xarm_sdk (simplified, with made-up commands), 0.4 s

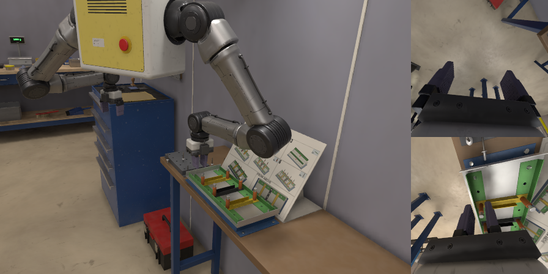R 189 -148 110, 1 0 -100, 86 -50 1, 23. L 264 410 210, 0 0 -100, 0 -100 0, 94. Base. Camera -724 -710 625, 81 48 -35, 52 -85 3
right.set_servo_cartesian([188.5, -147.9, 110.2, 179.7, -0.1, 59.8])
right.set_gripper_position(212)
left.set_servo_cartesian([264.3, 409.8, 210.1, 180.0, 0.0, 0.0])
left.set_gripper_position(850)
base.move(0.0, 0.0, 0.0)

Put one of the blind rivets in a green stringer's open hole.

right.set_servo_cartesian([231.9, -74.6, 100.3, 180.0, -0.1, 60.0])
right.set_gripper_position(159)
left.set_servo_cartesian([264.5, 410.7, 210.6, 180.0, 0.0, 0.0])
